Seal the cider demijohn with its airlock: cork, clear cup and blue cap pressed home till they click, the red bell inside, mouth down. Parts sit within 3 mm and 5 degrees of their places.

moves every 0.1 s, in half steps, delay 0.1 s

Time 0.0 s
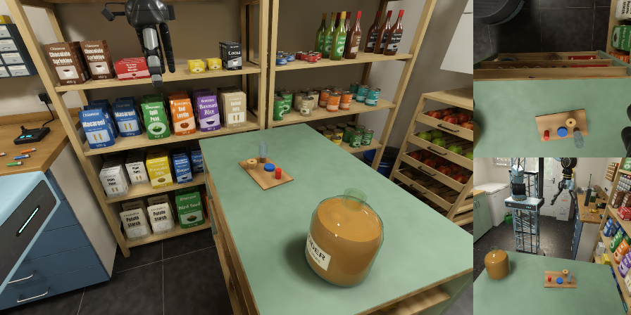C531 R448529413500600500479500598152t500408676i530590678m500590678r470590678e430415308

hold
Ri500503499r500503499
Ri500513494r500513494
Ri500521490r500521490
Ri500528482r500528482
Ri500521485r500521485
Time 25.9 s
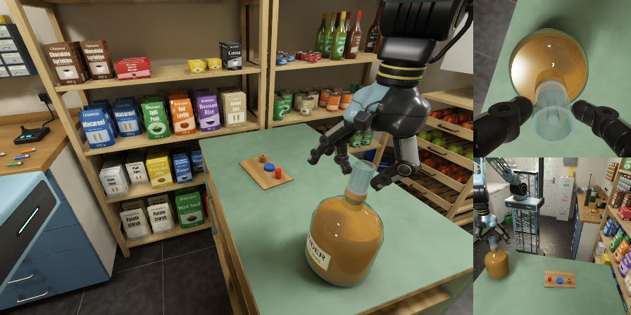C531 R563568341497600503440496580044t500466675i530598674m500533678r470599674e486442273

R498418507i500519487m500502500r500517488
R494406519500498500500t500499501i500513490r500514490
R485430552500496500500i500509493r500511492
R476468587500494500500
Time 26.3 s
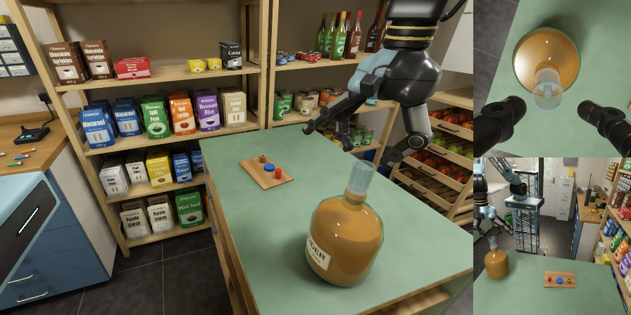C531 R562552344498600503439496579052t500461676i530620660m500536678r470621660e481437274

R473508607i500503498r500502498
R473530607500496500500
R473544603500494500500
R474550599500492500500
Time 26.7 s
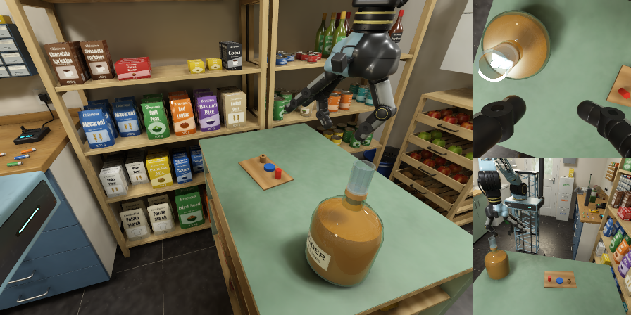C531 R557553363498600503437496577052t500461676i530625657m500536678r470624658e483440284

R474556599500492500500
R475560596502494499500
R473564592502494499500
R477566589502494499500
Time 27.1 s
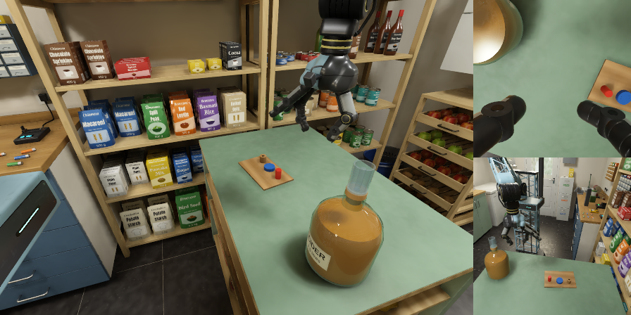C531 R551566386497600502433496574052t500461676i530625657m500536678r470624657e490451301

R477568589502492499500
R478570587502492499500
R477576585502494499500e518562562
R478580580502494499500e515566560
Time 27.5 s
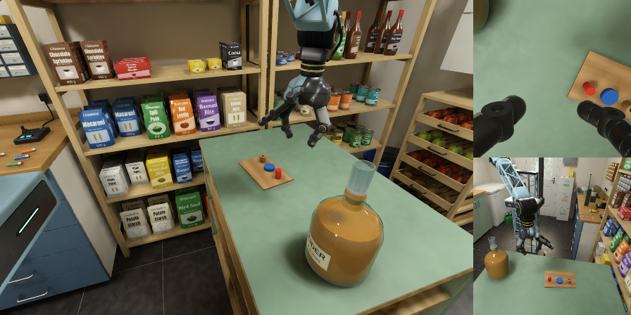C531 R546581405496600502429496570052t500461676i530625657m500536678r470624657e493464315

R481582577502494499500e511568562
R482584574501494497500e506570564
R482588568501494497500
R484592561502494499500
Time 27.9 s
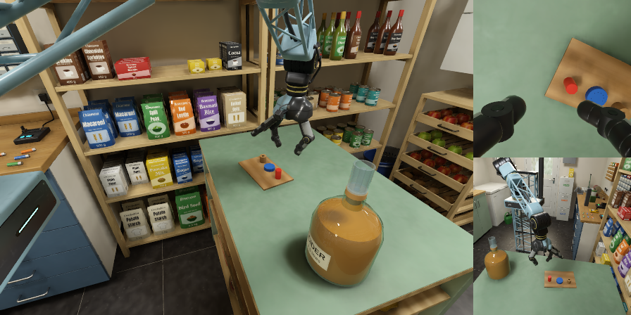C531 R542598421496600502426496567052t500461676i530625657m500536678r470624657e495480329

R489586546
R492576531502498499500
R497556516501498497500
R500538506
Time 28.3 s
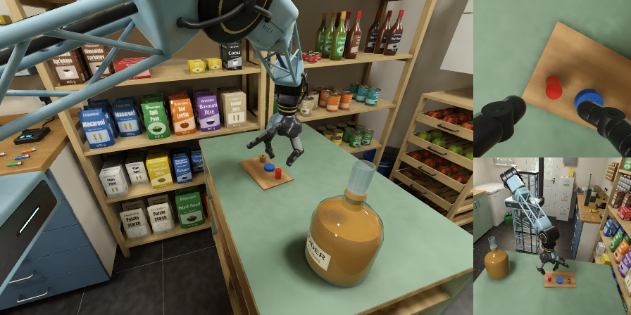C531 R539616430496600502424495565052t500461676i530625657m500536678r470624657e496493338

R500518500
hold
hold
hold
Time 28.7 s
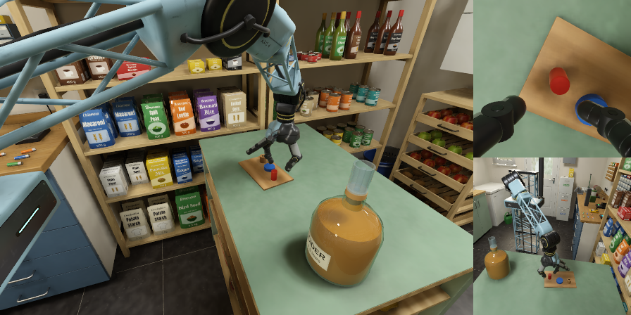C531 R539619431497600502424496565052t500461676i530625657m500536678r470624657e496494338

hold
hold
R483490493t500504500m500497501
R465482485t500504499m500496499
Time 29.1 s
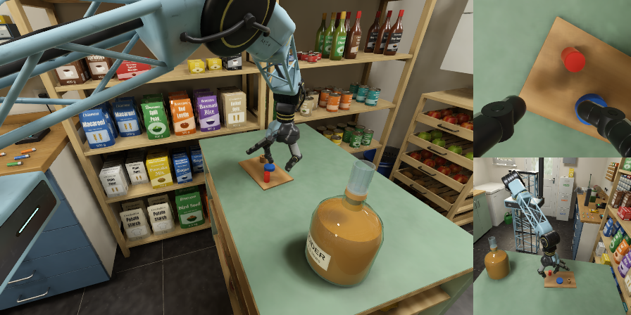C531 R539619430497600503424496565052t500461676i530625657m500536678r470624657e496492338

R450482480t500512497i500497502m500483496r500495504
R450494480t500502500i500500499m500498500r500501500
R465510485t500506499i500499500m500492499r500499501
R482520492t500497501i500502498m500507502r500503498
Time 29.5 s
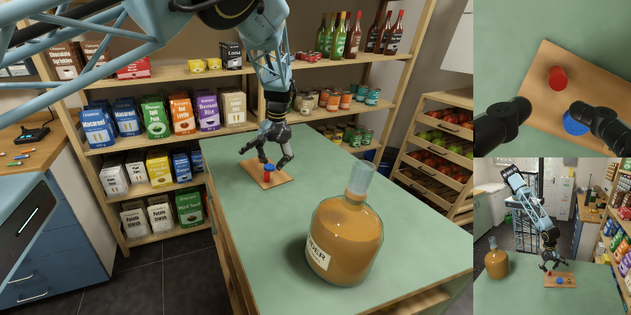C531 R529617427497600503424496565036t500468675i530623658m500527676r470622659e494484335

R495532498i500502499
R500540500
R502538499
R499528498
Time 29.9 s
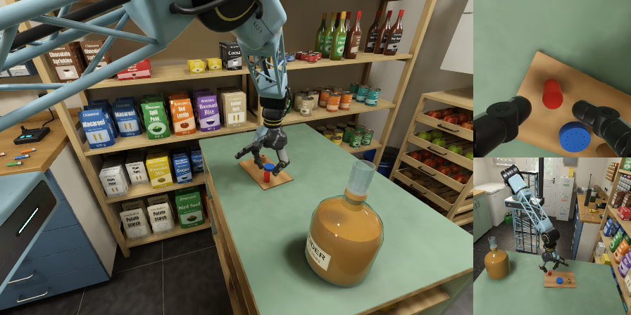C531 R528624426497600502424496565043t500466675i530626656m500532678r470625657e494489337

R500514500
hold
hold
hold
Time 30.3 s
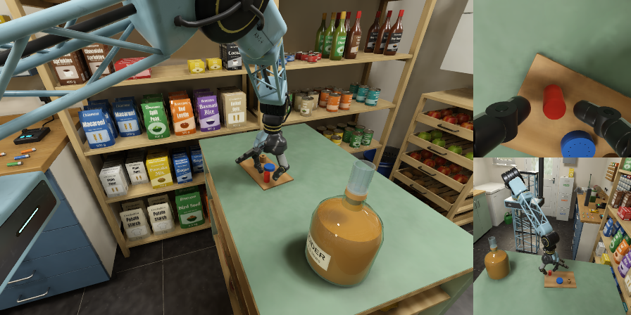C531 R528627426497600503424496565044t500466675i530625657m500532678r470625657e495490337

R495500498
R493500498
R495500498
hold
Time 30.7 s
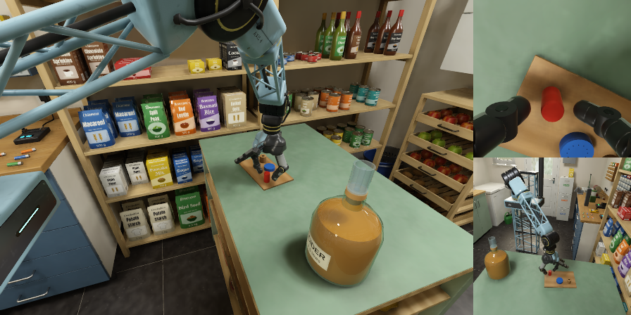C531 R527627426497600503424496565044t500466675i530625657m500532678r470625657e494489337

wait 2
Rt500503500m500497500
Rt500504500m500496500
hold
Rt500504500m500496500
Rt500504500m500496500
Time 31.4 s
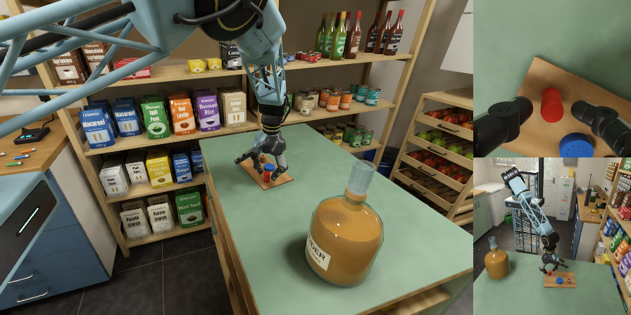C531 R527627426497600503424496565036t500469675i530625657m500529678r470625657e494489337

Rt500504500
R500498500t500504500m500496500
Rt500504500m500496500
Rt500504501
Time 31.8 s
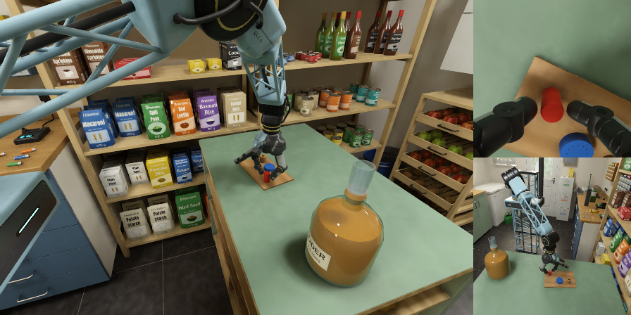C531 R527627426497600503424496565027t500474675i530625657m500524678r470625657e494489337

Rt500504501m500496501
Rt500504500m500496500
Rt500505500m500496500
Rt500502499m500498499
Rt500504499i500497503m500493498r500497502
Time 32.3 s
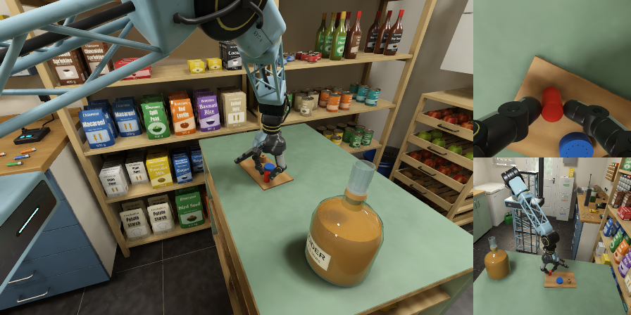C531 R527627426497600503424496565021t500477676i530625657m500522678r470625657e494489337

R499488498t500504498i500493506m500492497r500493506
R501466497t500505498i500491508m500491497r500493506
R506440487i500492507r500492506
R512422468i500492506r500492506
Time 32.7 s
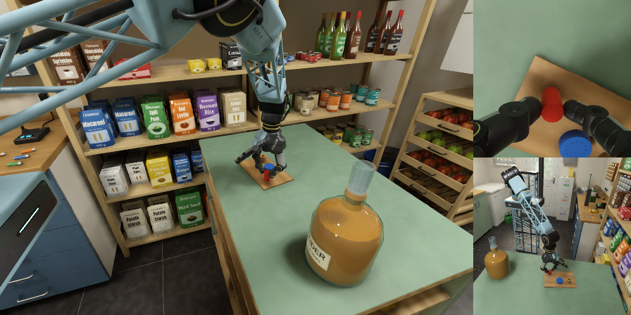C531 R528622426497600503424496565020t500478676i530618663m500521678r470619662e494484335

R520412450r500492506
R523412441r500492505e506438434
R526416436r500492505e505440430
R529420432e499442432
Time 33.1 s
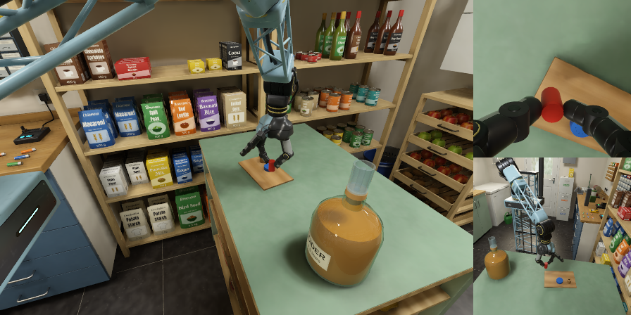C531 R532605415497600503424496565020t500478676i530608670m500521678r470609669e494470322

R530420430i500503498r500494503e494442434
R529422428
R531424427
R531426427r500497501
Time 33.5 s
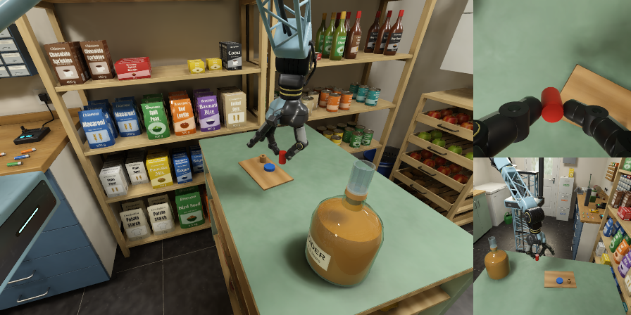C531 R538588400497600503424496565020t500478676i530608670m500521678r470602673e492458308

R531428425
R532428423
R532430423500498500500
R532430423
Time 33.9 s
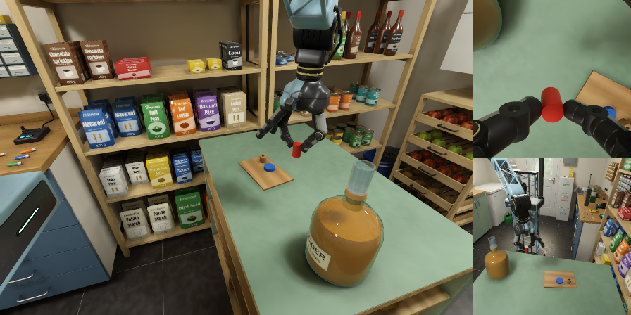C531 R544572385497600503424496564020t500478676i530609670m500521678r470599674e489448295

R532432423
R534434422
R535436420
R534436418
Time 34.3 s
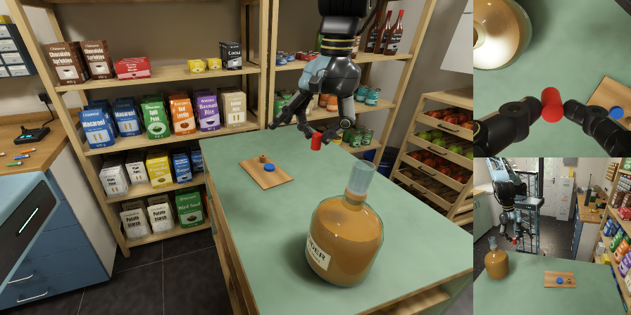C531 R551558368497600504423496564020t500478676i530609670m500521678r470599673e484441283

R534440418
R534444418
R534456422
R531470427
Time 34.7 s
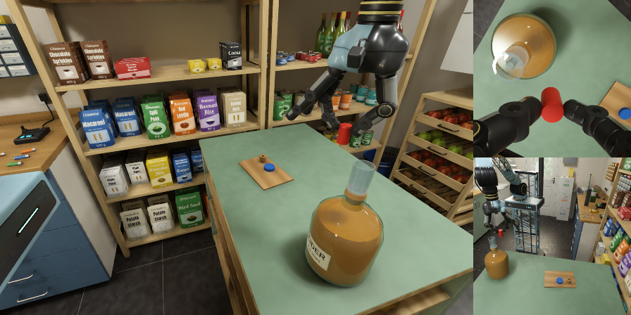C531 R558546351497600504423495564020t500478676i530609670m500521678r470599673e480436273

R523490445
R515508469
R506516487
hold
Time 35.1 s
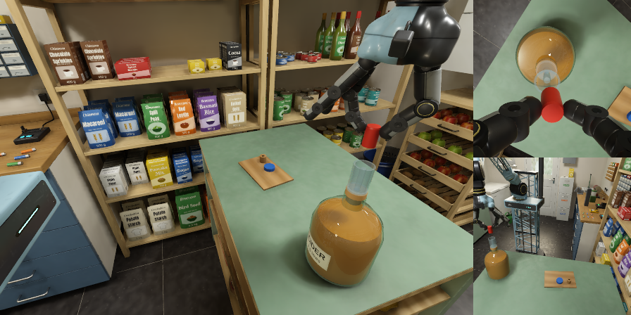C531 R563544341497600504423495564020t500478676i530609670m500521678r470599673e480436269

hold
hold
hold
R500520500
